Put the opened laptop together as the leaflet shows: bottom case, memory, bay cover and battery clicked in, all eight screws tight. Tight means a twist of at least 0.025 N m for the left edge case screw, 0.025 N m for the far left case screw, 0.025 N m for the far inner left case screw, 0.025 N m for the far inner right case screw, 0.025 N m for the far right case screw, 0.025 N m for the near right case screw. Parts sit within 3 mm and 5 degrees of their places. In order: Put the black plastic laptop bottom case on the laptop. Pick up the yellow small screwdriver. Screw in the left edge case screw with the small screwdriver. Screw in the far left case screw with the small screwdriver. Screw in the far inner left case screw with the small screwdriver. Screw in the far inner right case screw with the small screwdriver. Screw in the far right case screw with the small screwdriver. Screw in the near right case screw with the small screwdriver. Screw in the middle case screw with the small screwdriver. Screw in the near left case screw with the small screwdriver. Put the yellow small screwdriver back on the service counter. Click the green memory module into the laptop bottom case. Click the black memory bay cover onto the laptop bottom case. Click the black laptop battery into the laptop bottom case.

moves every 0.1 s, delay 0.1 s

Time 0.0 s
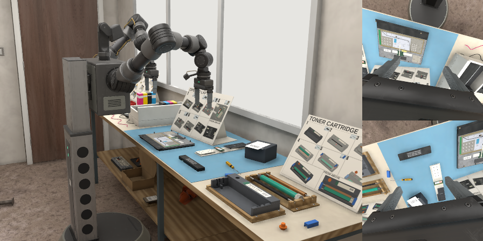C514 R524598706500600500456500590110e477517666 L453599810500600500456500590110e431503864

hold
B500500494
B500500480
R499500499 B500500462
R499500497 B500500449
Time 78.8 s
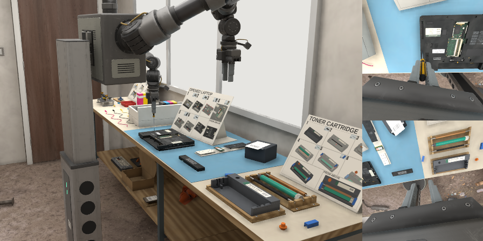C514 R546560650500600500548500412030e541470592 L457631815500600500511500401014e408525819

L500504500500563500500
L500504501499562500500e500500500
L500504501499558500500
L500504501499539500500
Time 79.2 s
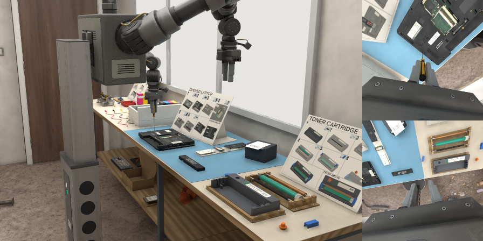C514 R546560650500600500548500412030e541470592 L457631815500600500432500427014e410522819

hold
hold
hold
hold
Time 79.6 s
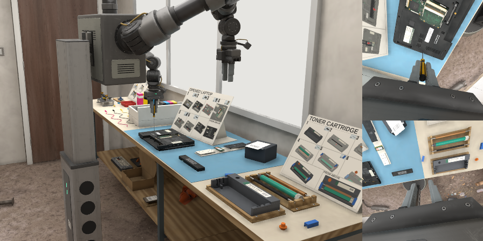C514 R546560650500600500548500412030e541470592 L457631815500600500417500445014e411522819

hold
hold
L499501500500501499500
L499499500500497499500
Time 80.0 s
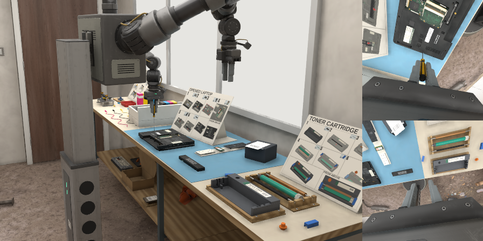C514 R546560650500600500548500412030e541470592 L457631815500600500417500445014e411522819

L500499499500477500500
L499499498500455500500
L499499499500442500500
L500499499500439500500
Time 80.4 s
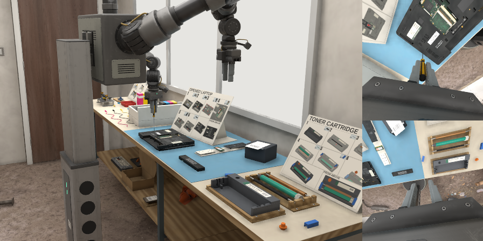C514 R546560650500600500548500412030e541470592 L457631815500600500446500416014e409523819

L500500499500440500500
L500500500500440500500e498505499
L500500500500438500500
L501500500500438500500
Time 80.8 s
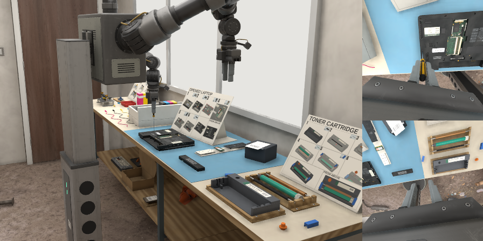C514 R546560650500600500548500412030e541470592 L457631815500600500528500404014e407526819

L500501499500439500500
L500500500500439500500
L500500500500439500500e497503500
L500500499500440500500
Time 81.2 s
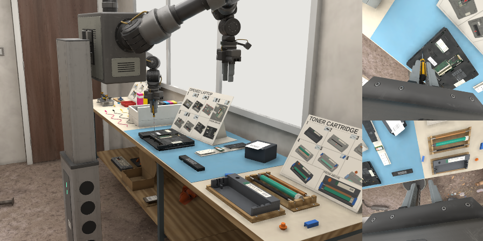C514 R546560650500600500548500412030e541470592 L457631815500600500591500458014e406529819

L501499499500439500500
L501499499500438500500
L500500500500438500500
L501500500500439500500e499505499
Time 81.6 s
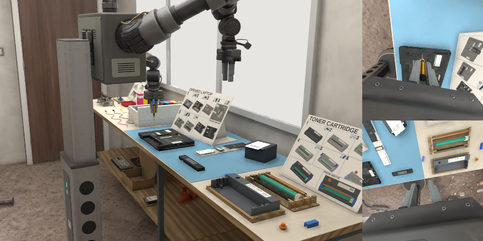C514 R546560650500600500548500412030e541470592 L457631814500600500591500541014e405531818

L500500501499440500500
L501500502499440500500
L499501500500439500500
L499501500500439500500e499505499
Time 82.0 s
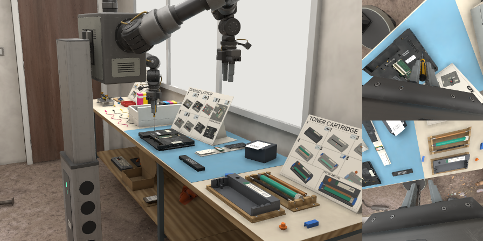C514 R546560650500600500548500412030e541470592 L457631815500600500528500596014e404533818

L500501500500440500500
L500500500500443500500
L500502500500463500500
L500504500500488500500
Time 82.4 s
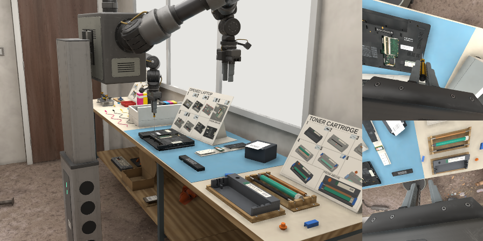C514 R546560650500600500548500412030e541470592 L457631815500600500451500587014e403536818

L500504500500521500500
L500504500500546500500e503495501
L500504500499559500500e503492502
L500504499500561500500
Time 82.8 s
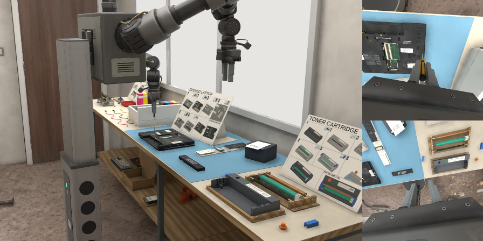C514 R546560650500600500548500412030e541470592 L457631815500600500483500599014e403535818

L500504499500563500500
L500504499500562500500
L500504500499562500500
L499504499500563500500
